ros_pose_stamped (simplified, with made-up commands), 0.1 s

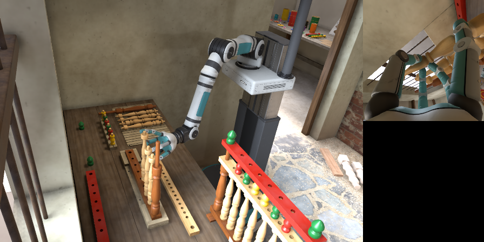R 772 363 224, 94 34 -3, -34 94 4, 22, tips 0 -19 145, 90 -29 145, 13 13 146, -13 14 146, -89 -29 145. Base. Camera 1078 1321 1004, -37 -77 -52, -92 39 7
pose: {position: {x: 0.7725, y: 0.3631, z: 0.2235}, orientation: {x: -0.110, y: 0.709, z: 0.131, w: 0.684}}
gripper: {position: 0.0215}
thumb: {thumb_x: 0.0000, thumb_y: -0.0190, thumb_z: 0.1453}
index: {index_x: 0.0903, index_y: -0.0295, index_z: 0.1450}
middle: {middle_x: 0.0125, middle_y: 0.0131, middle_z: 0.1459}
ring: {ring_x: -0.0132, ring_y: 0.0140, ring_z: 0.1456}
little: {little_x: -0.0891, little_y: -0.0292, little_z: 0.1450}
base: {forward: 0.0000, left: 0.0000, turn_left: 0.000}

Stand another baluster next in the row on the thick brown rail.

pose: {position: {x: 0.7802, y: 0.3718, z: 0.2150}, orientation: {x: -0.117, y: 0.704, z: 0.129, w: 0.689}}
gripper: {position: 0.0065}
thumb: {thumb_x: 0.0000, thumb_y: 0.0135, thumb_z: 0.1198}
index: {index_x: 0.0902, index_y: -0.0295, index_z: 0.1451}
middle: {middle_x: 0.0106, middle_y: -0.0110, middle_z: 0.1319}
ring: {ring_x: -0.0122, ring_y: -0.0101, ring_z: 0.1316}
little: {little_x: -0.0891, little_y: -0.0293, little_z: 0.1449}
